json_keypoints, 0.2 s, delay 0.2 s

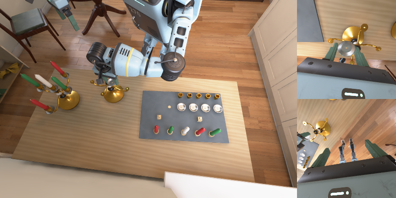R 490 -93 404, 0 0 -100, 0 -100 0, 110. L 522 180 203, 0 1 -100, 46 -89 -1, 52. Base. Camera 659 614 837, -29 -31 -91, -69 72 -3
{"right": {"points": [489.5, -93.2, 524.3, 489.6, -28.0, 404.4, 489.7, -158.0, 404.2]}, "left": {"points": [521.6, 178.8, 322.6, 538.8, 148.3, 202.3, 505.2, 212.2, 202.9]}, "base": [0.0, 0.0, 0.000]}

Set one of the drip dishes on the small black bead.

{"right": {"points": [489.3, -93.3, 524.3, 489.5, -28.0, 404.4, 489.5, -158.0, 404.2]}, "left": {"points": [544.7, 139.1, 336.2, 565.5, 112.7, 216.1, 525.9, 168.1, 216.3]}, "base": [0.1, 0.0, 0.000]}
